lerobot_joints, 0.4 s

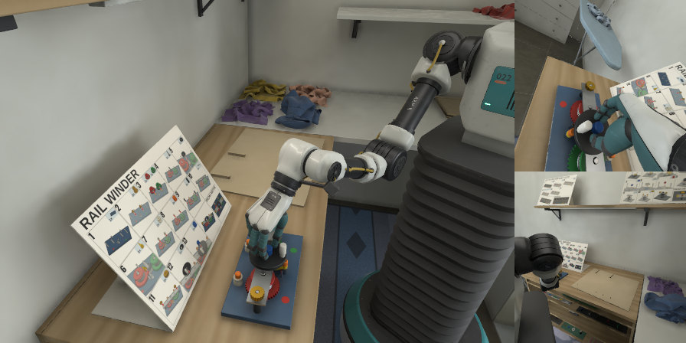R joints 39 0 78 3 -75 -5, 643 -223 88, 4 0 -100, 100 9 4, 26, tips 15 26 124, 24 67 125, 6 67 125, -10 40 63, -21 39 57. Torso joints 345. Base. Camera 1021 155 642, -56 -62 -54, -74 67 0
{"j1.pos": 38.6, "j2.pos": 0.3, "j3.pos": 77.9, "j4.pos": 3.4, "j5.pos": -75.0, "j6.pos": -5.0, "grip.pos": 27, "thumb_x.pos": 14.9, "thumb_y.pos": 26.2, "thumb_z.pos": 124.3, "index_x.pos": 23.9, "index_y.pos": 67.3, "index_z.pos": 125.2, "middle_x.pos": 6.0, "middle_y.pos": 67.4, "middle_z.pos": 125.4, "ring_x.pos": -9.8, "ring_y.pos": 40.4, "ring_z.pos": 62.9, "little_x.pos": -21.2, "little_y.pos": 39.3, "little_z.pos": 56.9, "t1.pos": 345.0, "forward.pos": 0.0, "left.pos": 0.0, "turn_left.pos": 0.0}

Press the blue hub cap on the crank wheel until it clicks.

{"j1.pos": 41.0, "j2.pos": 0.2, "j3.pos": 77.5, "j4.pos": 2.9, "j5.pos": -79.1, "j6.pos": -4.9, "grip.pos": 27, "thumb_x.pos": 14.9, "thumb_y.pos": 25.8, "thumb_z.pos": 124.4, "index_x.pos": 23.9, "index_y.pos": 67.4, "index_z.pos": 125.2, "middle_x.pos": 6.0, "middle_y.pos": 66.7, "middle_z.pos": 125.4, "ring_x.pos": -9.8, "ring_y.pos": 40.4, "ring_z.pos": 64.9, "little_x.pos": -21.2, "little_y.pos": 39.3, "little_z.pos": 58.9, "t1.pos": 345.0, "forward.pos": 0.0, "left.pos": 0.0, "turn_left.pos": 0.0}
